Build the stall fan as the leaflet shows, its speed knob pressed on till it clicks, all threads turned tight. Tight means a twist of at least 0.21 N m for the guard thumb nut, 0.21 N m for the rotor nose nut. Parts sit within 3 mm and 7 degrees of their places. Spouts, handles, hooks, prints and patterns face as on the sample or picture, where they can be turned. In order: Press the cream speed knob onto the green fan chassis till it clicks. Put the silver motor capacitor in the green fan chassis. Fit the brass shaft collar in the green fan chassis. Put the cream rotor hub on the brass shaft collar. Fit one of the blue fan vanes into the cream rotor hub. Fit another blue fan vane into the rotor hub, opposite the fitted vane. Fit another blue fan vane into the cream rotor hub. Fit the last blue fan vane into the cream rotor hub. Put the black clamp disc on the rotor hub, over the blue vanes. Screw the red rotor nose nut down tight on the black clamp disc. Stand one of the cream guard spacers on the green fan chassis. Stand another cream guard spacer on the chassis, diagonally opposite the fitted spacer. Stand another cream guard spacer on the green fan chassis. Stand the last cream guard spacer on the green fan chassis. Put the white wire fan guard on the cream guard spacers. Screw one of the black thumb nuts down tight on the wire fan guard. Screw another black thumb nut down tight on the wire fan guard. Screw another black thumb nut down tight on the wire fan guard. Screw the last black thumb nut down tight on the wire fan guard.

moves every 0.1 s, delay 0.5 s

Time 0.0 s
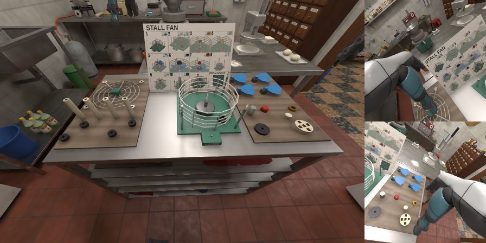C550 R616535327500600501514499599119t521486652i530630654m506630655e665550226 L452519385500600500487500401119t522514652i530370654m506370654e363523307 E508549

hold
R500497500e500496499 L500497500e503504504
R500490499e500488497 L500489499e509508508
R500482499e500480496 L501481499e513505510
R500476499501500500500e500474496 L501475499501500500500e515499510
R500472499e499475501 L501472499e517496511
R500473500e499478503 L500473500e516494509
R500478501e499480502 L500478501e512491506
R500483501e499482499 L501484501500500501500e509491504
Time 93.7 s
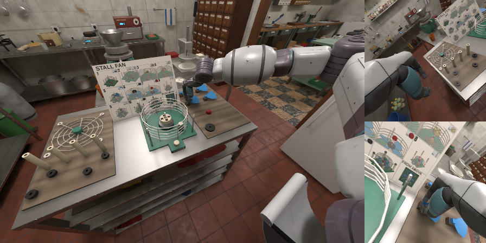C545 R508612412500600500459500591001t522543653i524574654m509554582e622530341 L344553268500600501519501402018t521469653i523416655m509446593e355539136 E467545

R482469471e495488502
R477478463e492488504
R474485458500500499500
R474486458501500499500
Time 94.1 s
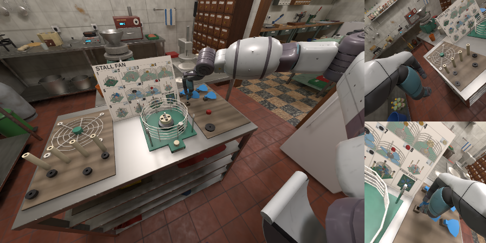C545 R508601411500600500459500591001t521543653i524574654m509555579e623528340 L344553268500600501519501402018t521469653i523416655m509446593e355539136 E467545

R474487458
R474487458500500499500e480486510
R474494458e476484511
R474502459500500498500
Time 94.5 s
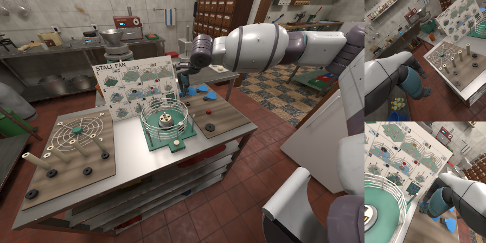C545 R500589398500600501459499591001t521543653i524574654m509555579e622524341 L344553268500600501519501402018t521469653i523416655m509446593e355539136 E467545

R480516468
R486525479
R494526490
R498520496
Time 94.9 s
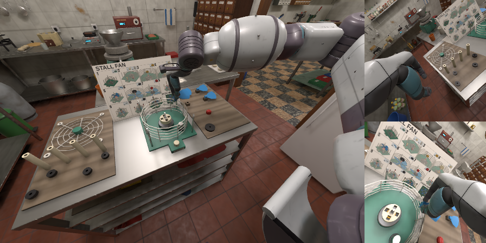C545 R489583380501600502460499592001t521543653i524574654m509555579e615519344 L344553268500600501519501402018t521469653i523416655m509446593e355539136 E467545

R500513499500500500500
R500509499
R499505500
R500503500
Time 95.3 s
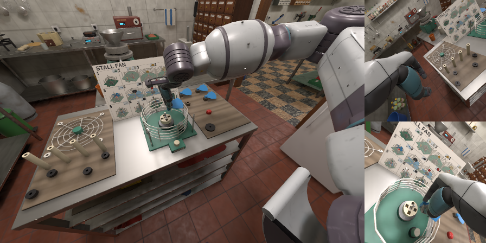C545 R481590368503600502460499591001t521543653i524574654m509555579e606517349 L344553268500600501519501402018t521469653i523416655m509446593e355539136 E467545

hold
Rt503512496i502489497m500501500
R500500500
hold
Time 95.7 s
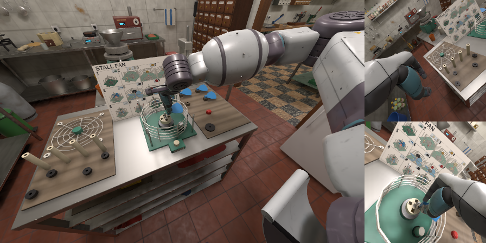C545 R481596367503600502460499592001t521543653i524574654m509555579e604520350 L344553268500600501519501402018t521469653i523416655m509446593e355539136 E467545

hold
hold
hold
R500502500500501500500
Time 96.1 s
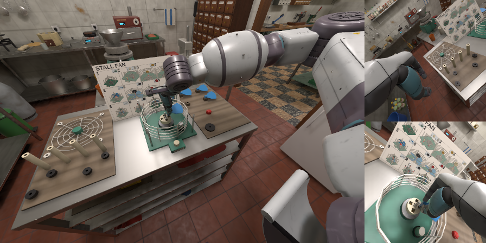C545 R481596367503600502460499592001t521543653i524574655m509556579e604520350 L344553268500600501519501402018t521469653i523416655m509446593e355539136 E467545

R500503500500502500500
R501505500499502499500
R501506500
R500506500500501500500
R500505500
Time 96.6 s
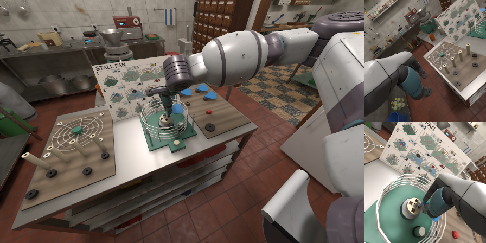C545 R481596367503600502460499592001t522543653i525574655m509556579e604520351 L344553268500600501519501402018t521469653i523416655m509446593e355539136 E467545

R500504500
R500503500
hold
hold
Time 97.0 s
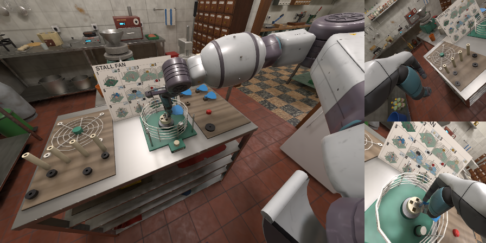C545 R481598367504600501462501592001t522543653i525574655m509556579e603521351 L344553268500600501519501402018t521469653i523416655m509446593e355539136 E467545

R500506500t503514496i502485495e500497500
R500510500t504522492i504476490m500500501e498500501 Le500500500
R500511500t504525491i504474489
R500510501i504474489
R501510501t504526490m500500499
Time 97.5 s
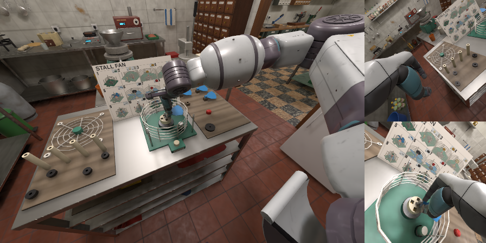C545 R481600367504600501462500593001t522544652i525574655m509556579e603521351 L344553268500600501519501402018t521469653i523416655m509446593e355539136 E467545

R500507501i504475490
hold
hold
hold
